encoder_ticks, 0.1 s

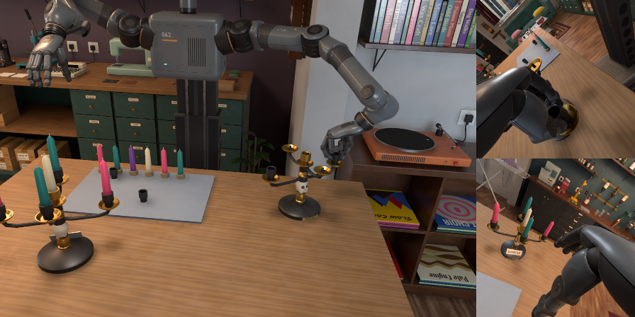R joints 47 118 -45 139 74 -41 66, 520 -301 1254, 15 13 -98, 99 -8 14, 96, tips 17 -13 122, 29 106 123, 6 107 125, -18 107 121. L joints 59 85 -85 53 147 -92 -124, 434 568 1034, -1 -4 -100, 9 99 -4, 19, tips 15 -27 123, 25 -62 124, 6 -61 123, -14 -43 56. Torso joints 793. Camera 1569 350 1557, -89 -8 -44, -11 99 3
2585,3396,1541,3627,2888,1580,2796,96,17,-13,122,29,106,123,6,107,125,-18,107,121,2724,3016,1080,2655,3717,1006,639,19,15,-27,123,25,-62,124,6,-61,123,-14,-43,56,793

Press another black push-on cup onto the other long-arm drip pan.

2586,3397,1541,3626,2891,1580,2794,96,17,-13,122,29,106,124,6,107,125,-18,107,121,2749,3023,1049,2667,3727,1008,642,4,21,-65,107,23,-44,117,6,-45,115,-14,-43,56,793
